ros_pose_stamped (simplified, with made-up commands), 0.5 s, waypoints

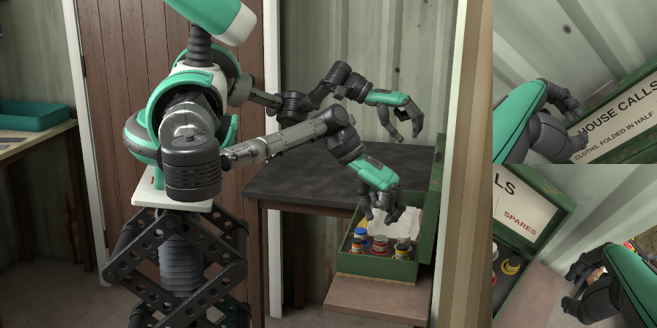R 428 -318 969, 0 0 -100, 93 -36 0, 22, tips 15 29 124, 24 65 126, 7 65 126, -10 40 66, -21 39 59. L 548 -34 1050, 41 -14 -90, -85 32 -43, 21, tips 15 -29 124, 24 -65 125, 7 -65 125, -10 -40 66, -21 -39 60. Base. Camera 188 -1410 1487, -2 94 -34, 100 1 -3
right_pose: {position: {x: 0.4281, y: -0.3184, z: 0.9689}, orientation: {x: 0.824, y: 0.567, z: 0.000, w: 0.001}}
right_gripper: {position: 0.0216}
right_thumb: {thumb_x: 0.0151, thumb_y: 0.0285, thumb_z: 0.1244}
right_index: {index_x: 0.0238, index_y: 0.0652, index_z: 0.1256}
right_middle: {middle_x: 0.0065, middle_y: 0.0651, middle_z: 0.1256}
right_ring: {ring_x: -0.0098, ring_y: 0.0403, ring_z: 0.0660}
right_little: {little_x: -0.0213, little_y: 0.0387, little_z: 0.0594}
left_pose: {position: {x: 0.5480, y: -0.0341, z: 1.0497}, orientation: {x: -0.557, y: 0.801, z: -0.178, w: 0.130}}
left_gripper: {position: 0.0212}
left_thumb: {thumb_x: 0.0151, thumb_y: -0.0287, thumb_z: 0.1241}
left_index: {index_x: 0.0237, index_y: -0.0646, index_z: 0.1248}
left_middle: {middle_x: 0.0066, middle_y: -0.0650, middle_z: 0.1250}
left_ring: {ring_x: -0.0098, ring_y: -0.0405, ring_z: 0.0663}
left_little: {little_x: -0.0214, little_y: -0.0388, little_z: 0.0596}
base: {forward: 0.0000, left: 0.0000, turn_left: 0.000}

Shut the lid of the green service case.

right_pose: {position: {x: 0.4252, y: -0.3428, z: 0.9681}, orientation: {x: 0.830, y: 0.558, z: 0.001, w: -0.002}}
right_thumb: {thumb_x: 0.0155, thumb_y: 0.0286, thumb_z: 0.1242}
right_index: {index_x: 0.0243, index_y: 0.0656, index_z: 0.1257}
right_middle: {middle_x: 0.0065, middle_y: 0.0653, middle_z: 0.1257}
right_ring: {ring_x: -0.0099, ring_y: 0.0403, ring_z: 0.0661}
right_little: {little_x: -0.0208, little_y: 0.0389, little_z: 0.0592}
left_pose: {position: {x: 0.5689, y: -0.0754, z: 1.0600}, orientation: {x: -0.557, y: 0.791, z: -0.205, w: 0.146}}
left_gripper: {position: 0.0217}
left_thumb: {thumb_x: 0.0146, thumb_y: -0.0281, thumb_z: 0.1245}
left_middle: {middle_x: 0.0067, middle_y: -0.0654, middle_z: 0.1254}
left_ring: {ring_x: -0.0098, ring_y: -0.0405, ring_z: 0.0664}
left_little: {little_x: -0.0208, little_y: -0.0389, little_z: 0.0593}
base: {forward: 0.0001, left: 0.0000, turn_left: 0.000}
